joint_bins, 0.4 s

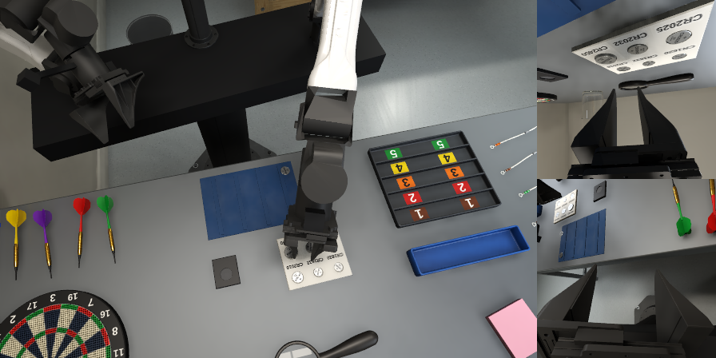R joints 50 -70 162 43 111 -116, 256 -219 113, 70 28 -66, -16 -83 -53, 75. L joints 26 36 87 7 90 0, 575 45 53, 69 -34 -64, 44 90 0, 28. Camera 665 -49 631, -39 13 -91, 32 95 0

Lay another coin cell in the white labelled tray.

128 128 128 128 128 128 255 122 66 178 152 130 128 254
